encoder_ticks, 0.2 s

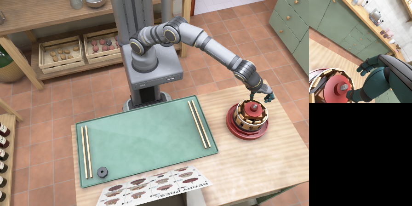R joints -39 42 -2 61 25 45 -42, 495 420 219, 3 0 -100, 38 92 1, 45, tips 13 11 105, 20 68 105, 5 68 106. Torso joints 585. Base. Camera 940 -106 1128, -51 8 -85, 24 97 -5
1604,2520,2031,2741,2328,2565,1570,45,13,11,105,20,68,105,5,68,106,585,0,0,2048

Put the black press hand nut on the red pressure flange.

1608,2514,2033,2749,2330,2564,1565,45,13,10,105,20,67,105,5,68,106,585,0,-20,2048
